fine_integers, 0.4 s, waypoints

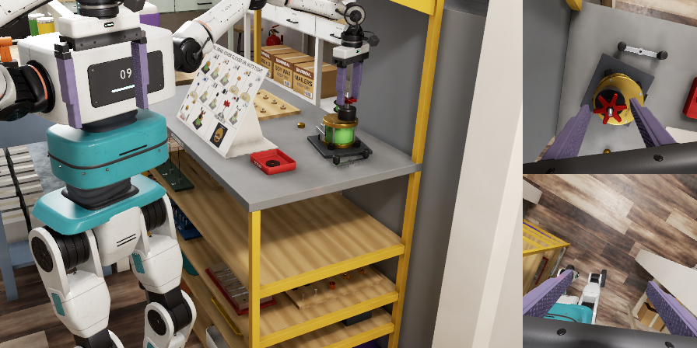R 385 -215 390, 0 0 -100, 0 -100 0, 128. L 263 730 165, 0 0 -100, -1 -100 0, 69. Base. Camera 1231 -768 727, -60 68 -43, 75 67 1
38480,-21471,39030,-31414,1,-5,12800,26302,73018,16455,-31384,190,17,6875,0,0,0

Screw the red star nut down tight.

38469,-21455,39042,-31413,1,-3,12800,26307,73041,16418,-31389,310,19,2875,-3,2,2
